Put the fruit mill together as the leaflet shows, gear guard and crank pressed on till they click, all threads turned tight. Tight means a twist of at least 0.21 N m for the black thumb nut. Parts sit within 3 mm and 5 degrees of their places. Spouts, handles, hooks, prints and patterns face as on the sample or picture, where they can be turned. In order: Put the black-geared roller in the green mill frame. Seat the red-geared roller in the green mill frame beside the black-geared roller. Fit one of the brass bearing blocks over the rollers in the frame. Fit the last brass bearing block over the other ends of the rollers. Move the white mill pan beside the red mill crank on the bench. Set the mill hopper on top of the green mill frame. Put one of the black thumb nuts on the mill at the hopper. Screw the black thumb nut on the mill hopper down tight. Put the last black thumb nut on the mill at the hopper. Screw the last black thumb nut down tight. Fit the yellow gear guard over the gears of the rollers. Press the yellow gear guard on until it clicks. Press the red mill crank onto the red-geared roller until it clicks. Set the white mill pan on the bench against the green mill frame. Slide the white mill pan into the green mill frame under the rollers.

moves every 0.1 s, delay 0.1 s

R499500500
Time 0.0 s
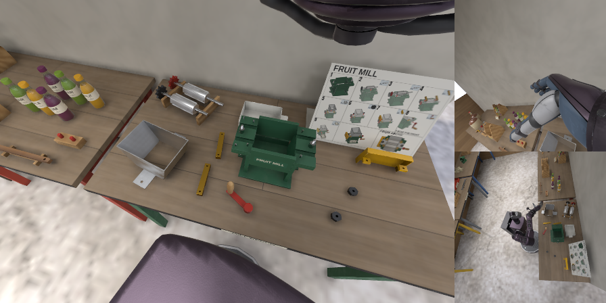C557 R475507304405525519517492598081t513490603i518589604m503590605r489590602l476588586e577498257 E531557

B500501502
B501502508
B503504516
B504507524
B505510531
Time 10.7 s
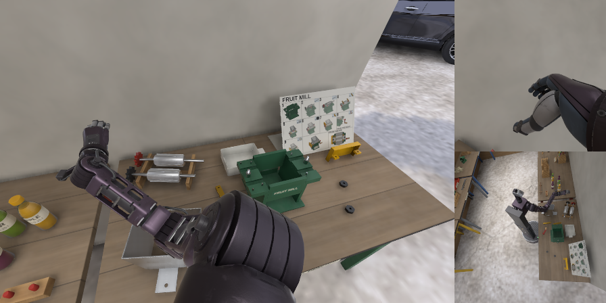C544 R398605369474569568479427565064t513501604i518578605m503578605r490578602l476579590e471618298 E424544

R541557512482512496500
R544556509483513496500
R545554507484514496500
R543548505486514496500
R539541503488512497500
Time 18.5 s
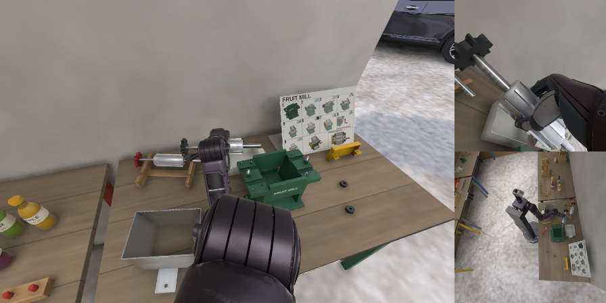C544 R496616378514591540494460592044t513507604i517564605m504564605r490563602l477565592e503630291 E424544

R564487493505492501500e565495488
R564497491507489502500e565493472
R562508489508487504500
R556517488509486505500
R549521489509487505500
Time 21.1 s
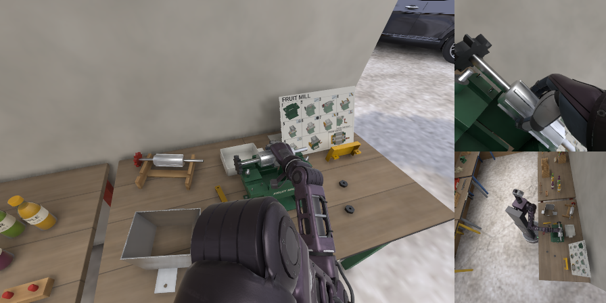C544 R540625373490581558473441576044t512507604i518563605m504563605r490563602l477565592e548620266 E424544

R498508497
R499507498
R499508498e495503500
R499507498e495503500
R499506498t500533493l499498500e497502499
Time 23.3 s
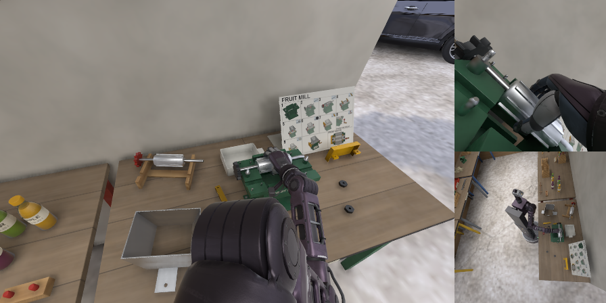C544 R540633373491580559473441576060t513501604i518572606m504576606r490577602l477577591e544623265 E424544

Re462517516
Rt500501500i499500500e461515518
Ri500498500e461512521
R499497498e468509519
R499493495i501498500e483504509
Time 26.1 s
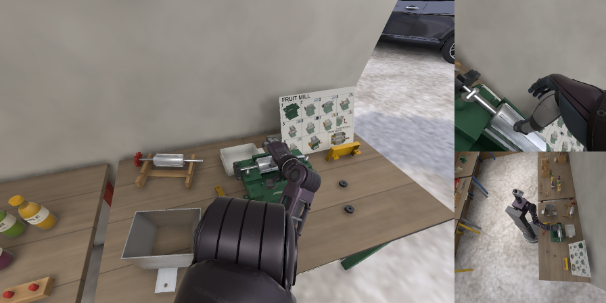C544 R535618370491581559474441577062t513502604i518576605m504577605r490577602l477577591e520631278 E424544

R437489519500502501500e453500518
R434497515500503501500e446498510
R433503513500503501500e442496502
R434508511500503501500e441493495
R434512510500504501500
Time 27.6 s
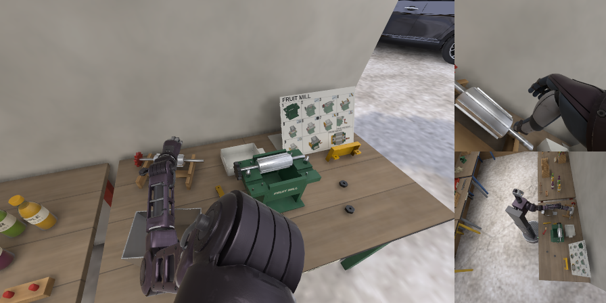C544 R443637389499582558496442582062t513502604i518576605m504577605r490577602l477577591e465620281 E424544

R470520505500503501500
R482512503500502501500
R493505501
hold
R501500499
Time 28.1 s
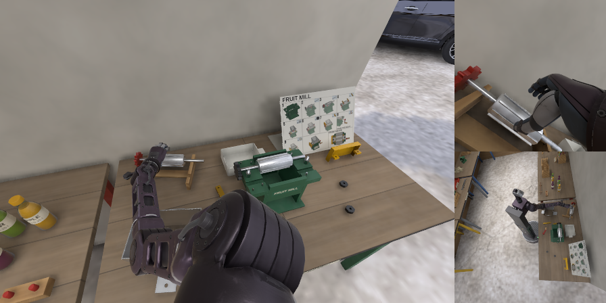C544 R429646392500582557501443582062t513502604i518576605m504577605r490577602l477577591e460615288 E424544

hold
hold
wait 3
R502498498
hold
hold
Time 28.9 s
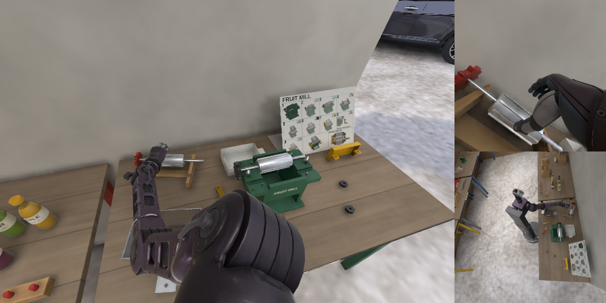C544 R429646392500582557501443582062t513502604i518576605m504577605r490577602l477577591e460615288 E424544

hold
R501506504
R501513508
R501518512500501500500
R501519513
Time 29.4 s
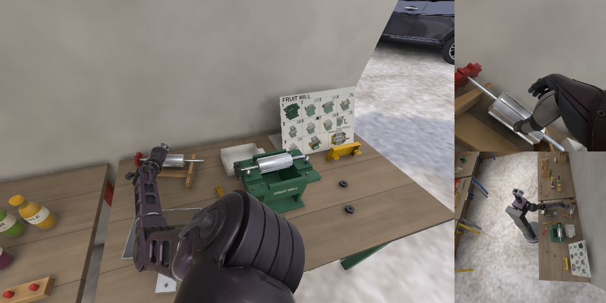C544 R429649394500582557501443582062t513502604i518576605m504577605r490577602l477577591e461615291 E424544

R501518512
R501515510
R500512508
R500510507
R501506504
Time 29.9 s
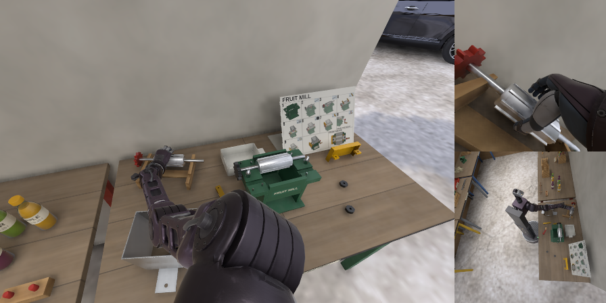C544 R430657400501582557502443582062t513502604i518576605m504577605r490577602l477577591e466613303 E424544

hold
hold
Rt500506500i500494500m500495500r500495500l500496501
Rl500495501
Ri500494500m500495500r500495500l500495500
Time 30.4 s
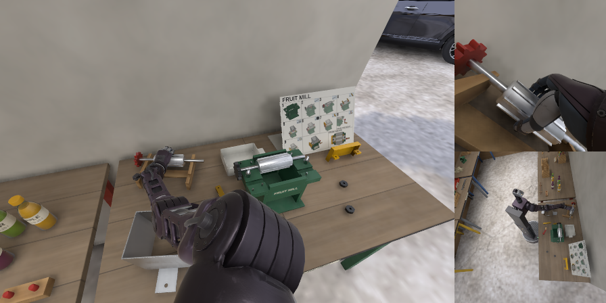C544 R430659401501582557502443582060t513503604i518575605m504576605r490576602l477576591e467611306 E424544

Rt500499500i500498500m500495500r500495500l499498499
Rt500499500i500499500m500495500r500495500
Rm500495500r500500501
Rm500495500r500501500l500498499
Rm500495500l500495500
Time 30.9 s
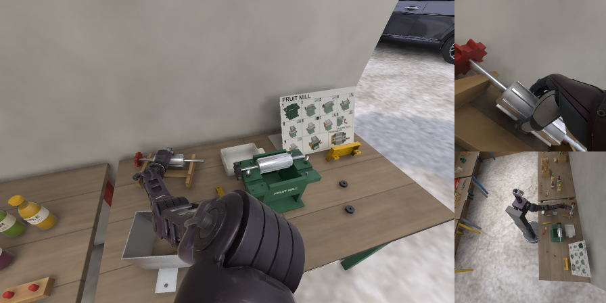C544 R430659401501582557502443582052t513505604i518571605m504568605r490569602l477570592e467611306 E424544

Rt500502500i500499500m500499499l500495500
Rt501514500i500493500m500497499r500499500
Rt501525497i499487499m500494498r500497500
Rt502531494i499484498m500492498r500496500l500497500
Rm500491498r500496500
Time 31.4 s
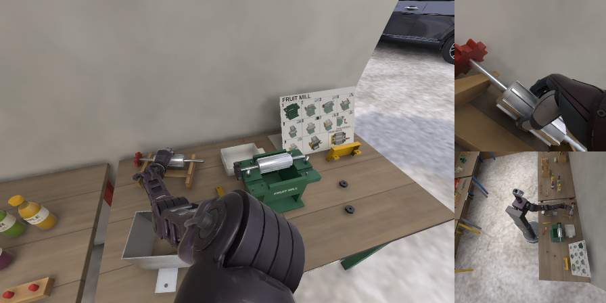C544 R430659401501582557502443582045t513509605i518567605m504566605r490569602l477567591e467611306 E424544

Rt502531493i500484498m500488498r500496500l500495501
hold
Ri500485497m500488497r500496500
Rl500497500
hold
R500495498
R500489498
R500477498
R500464499
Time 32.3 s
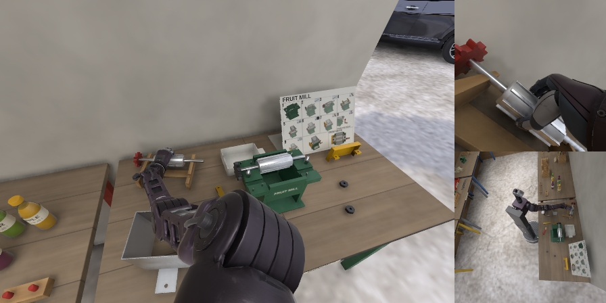C544 R430659400501582557501443582044t513508605i518565605m503565605r489566603l477566592e467612304 E424544

R501455498m501490498r500497499l501497500e478495478
R502447497
R502444497t499533492
R501441498
R501444498
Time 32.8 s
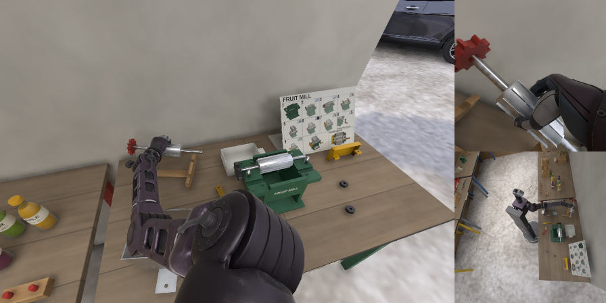C544 R430638400500582557502443582044t514508605i518565605m504564606r489566602l477564592e456609294 E424544

R501447498
R502458498
R501468498
R501480497
hold
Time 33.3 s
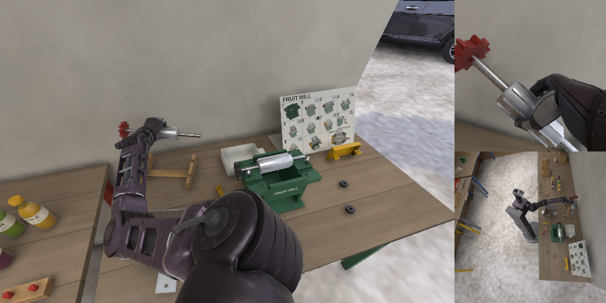C544 R430618400501582557502443582044t514508605i518565605m504564606r489566602l477564592e450603292 E424544

R501494498t498532492i500487498
hold
hold
hold
hold
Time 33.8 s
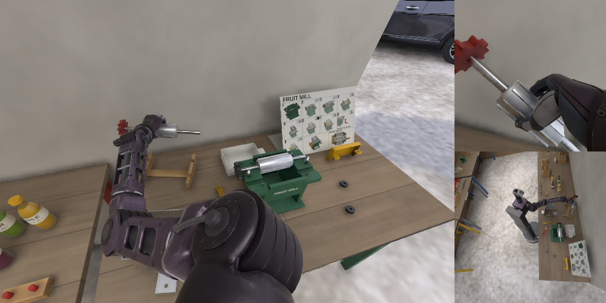C544 R430615401501582557502443582044t513508604i518564605m504564606r489566602l477564592e449602292 E424544

hold
R501496497
R501496496
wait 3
R502488498
R502481498
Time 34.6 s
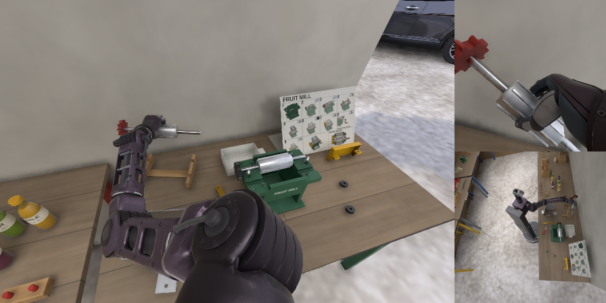C544 R430615400501582557502443582044t513508604i518564605m504564606r489566602l477564592e449602291 E424544

R501476497
R501479497
R501485497
R501492498m500491497r501497499l499499500
hold
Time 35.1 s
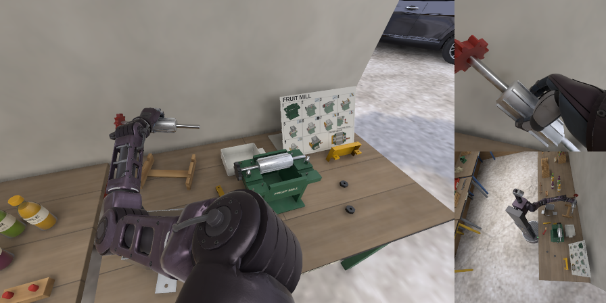C544 R430608400501582557502443582044t513507604i518564605m504564606r489566602l477564592e447600292 E424544

hold
R501495497
hold
hold
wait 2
B499503494
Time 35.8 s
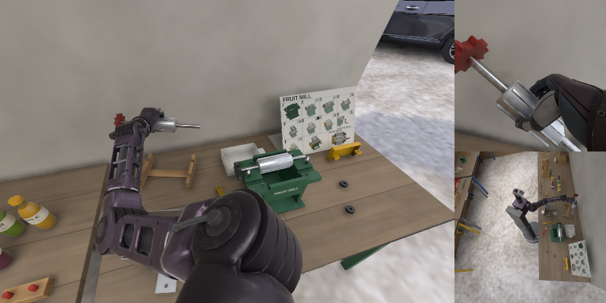C544 R430608400501582557502443582044t512508604i518564605m504564605r490566602l477564592e447599292 E424544

B499507484
B498513472
B498518461
B497523450
B497527442
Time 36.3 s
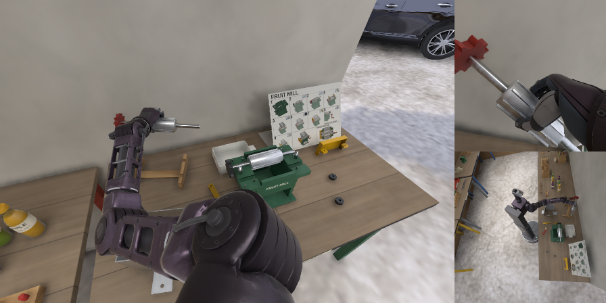C544 R430608400501582557502443582044t512508604i518564605m504564605r490566602l477564592e447599291 E424544

B496531434
Rt500533493r500497500l500498500 B497533428
R501496497 B497535423
B497536422
B496537421
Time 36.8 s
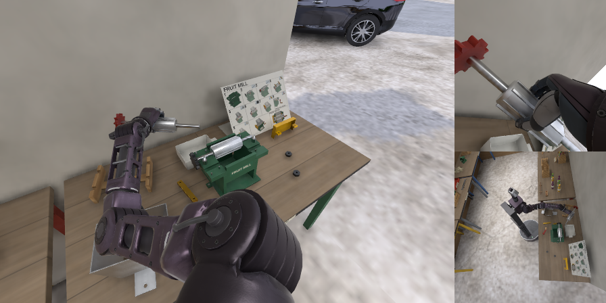C544 R430608400501582557502443582044t512507604i518564605m504564605r490567602l477564592e447599292 E424544

B496537422
B496536423
B497534427
B497530434
B497526443
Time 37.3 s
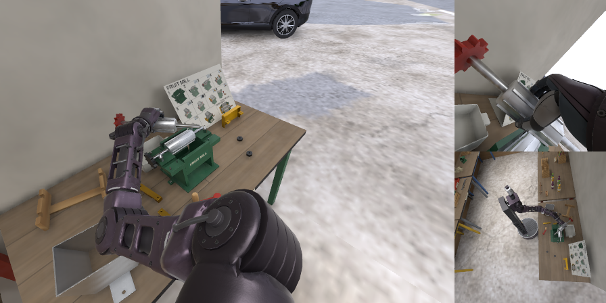C544 R430608400501582557502443582044t512508604i518564605m504564605r490567603l477563592e447600292 E424544

B497523450
B498519460
B498513471
B499507483
hold
